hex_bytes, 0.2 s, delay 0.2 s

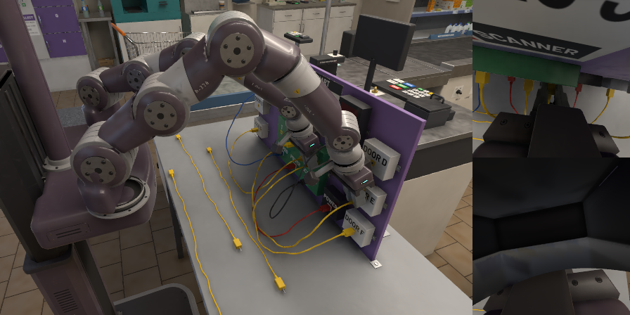R 291 495 570, 37 92 15, 36 1 -93, 16. L 220 516 757, 35 92 15, 36 2 -93, 16. Base. Camera 1537, 0 55 84, 100 0 0

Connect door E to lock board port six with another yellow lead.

80A80180E8027F8804AAA80780180C800800800AAB800800800
